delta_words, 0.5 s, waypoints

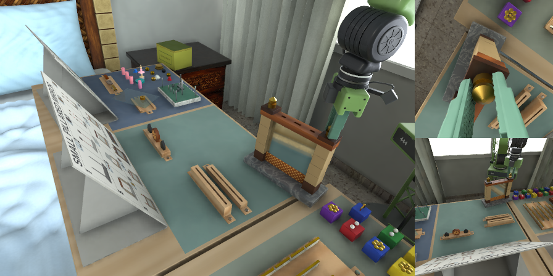R 319 374 541, -1 100 1, -16 0 -99, 21. Base. Camera 585, 3 59 81, 100 -4 0

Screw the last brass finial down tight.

R down 5 cw 13 close 8 B500500500
